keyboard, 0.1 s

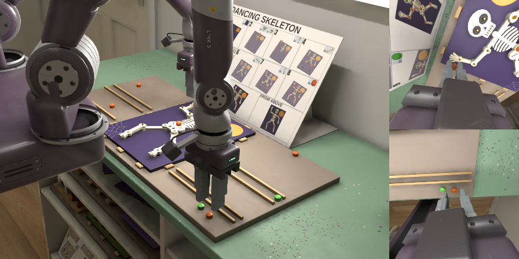R 41 550 784, 0 100 0, 70 0 -71, 30. L 9 543 1290, 0 100 0, -62 0 -78, 13. Base. Camera 610, 1 46 89, 100 -2 0

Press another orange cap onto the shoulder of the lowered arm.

L> d6 r1 s25 x13
